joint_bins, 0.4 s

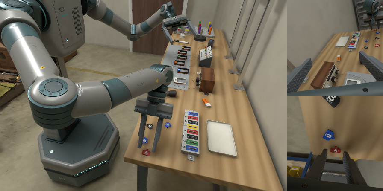R joints 72 43 -85 100 60 -112 -32, 596 -374 760, -3 -51 -86, 100 -6 0, 42. L joints 34 43 -13 112 88 -63 143, 656 205 974, 50 -79 -35, -87 -45 -21, 128. Torso joints 604. Camera 669 -778 1284, -18 79 -59, 97 24 3

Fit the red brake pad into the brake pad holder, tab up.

151 97 64 109 133 117 154 83 128 128 128 128 128 128 128 255 129
